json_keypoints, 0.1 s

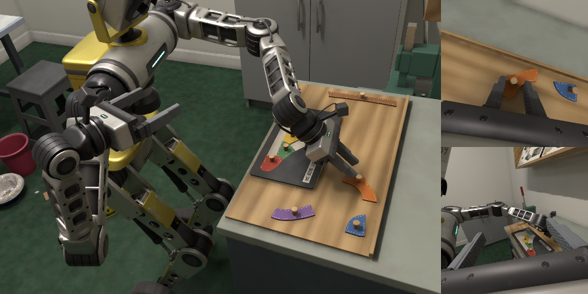R 246 -267 336, 46 89 -7, 89 -45 10, 110. L 611 -91 60, 70 0 -72, 0 -100 0, 32. Base. Camera 631 -850 809, -31 68 -66, 94 31 -12
{"right": {"points": [190.7, -373.2, 344.0, 188.2, -237.6, 328.9, 303.4, -296.3, 342.3]}, "left": {"points": [527.9, -91.2, 145.9, 611.4, -116.9, 59.6, 611.3, -65.1, 59.7]}, "base": [0.0, 0.0, 0.000]}

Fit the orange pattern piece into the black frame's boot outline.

{"right": {"points": [190.6, -373.3, 344.2, 188.2, -237.7, 329.1, 303.4, -296.4, 342.4]}, "left": {"points": [539.2, -91.2, 129.3, 622.8, -117.0, 43.1, 622.8, -65.2, 43.2]}, "base": [-0.3, 0.0, 0.000]}
